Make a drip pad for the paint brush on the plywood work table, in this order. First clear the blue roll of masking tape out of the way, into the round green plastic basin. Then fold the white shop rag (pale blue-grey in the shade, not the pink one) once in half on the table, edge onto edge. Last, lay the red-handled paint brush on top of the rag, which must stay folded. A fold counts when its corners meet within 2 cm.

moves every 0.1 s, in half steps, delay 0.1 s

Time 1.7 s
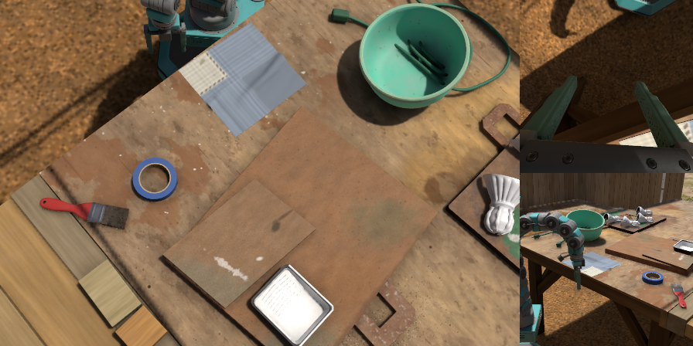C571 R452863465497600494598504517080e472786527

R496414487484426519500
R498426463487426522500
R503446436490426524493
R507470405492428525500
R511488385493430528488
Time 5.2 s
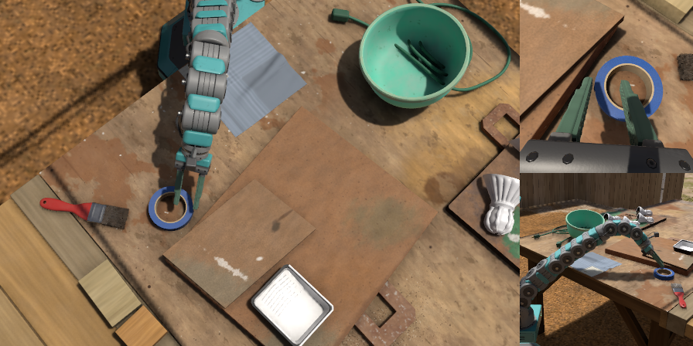C571 R473848344486572432402500520038e484816449

R496534489503498499500
R496528494504500497500
R496516498
R499504502500500500500
hold
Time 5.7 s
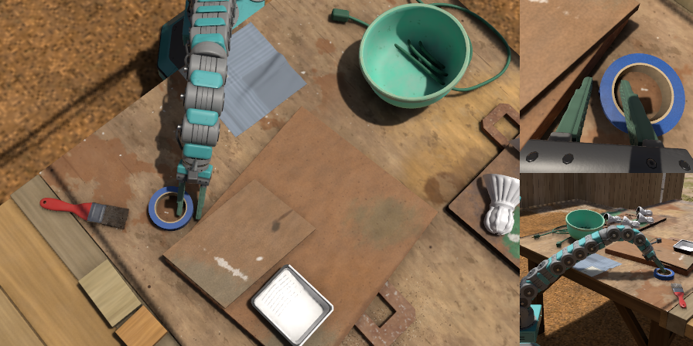C571 R473855341488574434402500518038e484819447

R497498501500500500462
hold
hold
hold
hold
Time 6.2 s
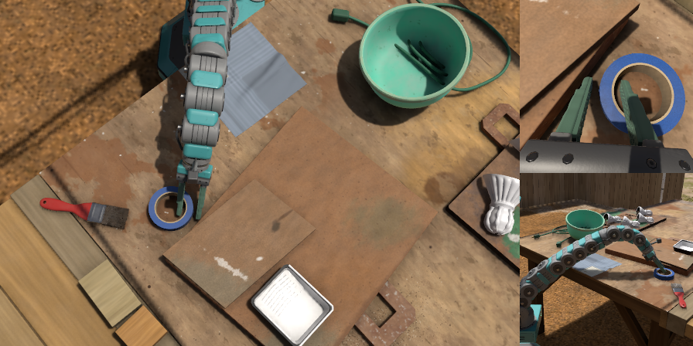C571 R473855341488574434402500518037e484819447

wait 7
R498496504
hold
hold
hold
R497470510495498502500
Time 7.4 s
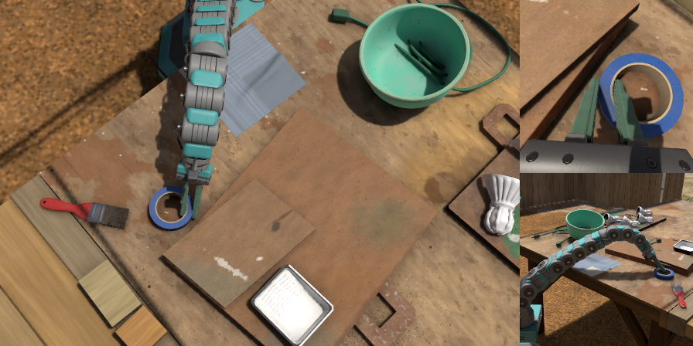C571 R473855341488574434402500518019e484819447

R499442520490496502500
R513416538487496500500
R534414548486494497500
R563426563489492495500
R588458571499494493500
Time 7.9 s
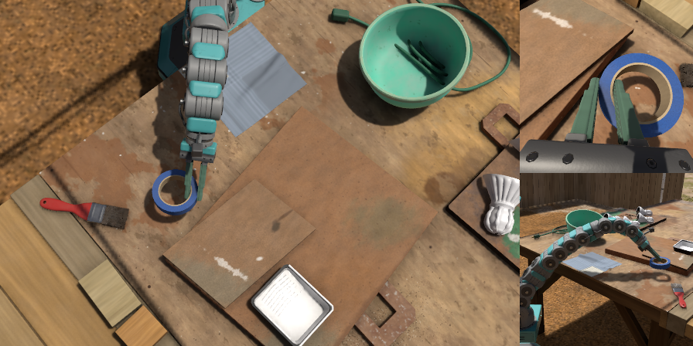C571 R480837352492566425401503513019e485804464

R602470573503494490500
R603474572504494488500
R602476573505494489500
R603474572505494489500
R602472573505494489500
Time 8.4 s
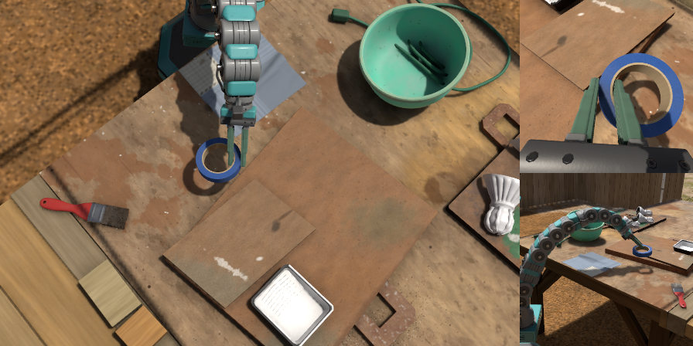C571 R505830370501568427401511509019e493796479

R603476572506494492500
R605476572506494492500
R604476574504494491500
R604476574504494491500
R605476572506494492500
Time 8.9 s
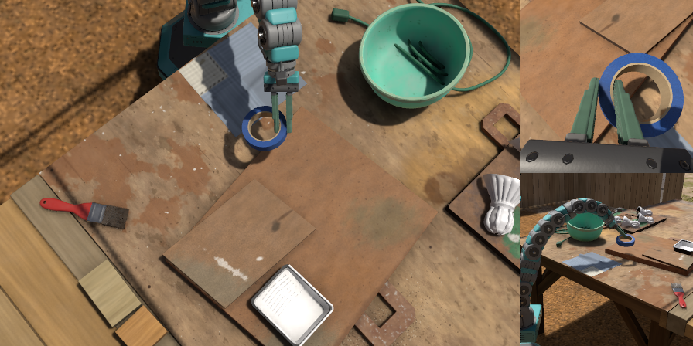C571 R536823392511570430402520504019e507790496

R603474572506494492500
R604476574506494492500
R604472574506494492500
R602474573506494492500
R605476572506494492500
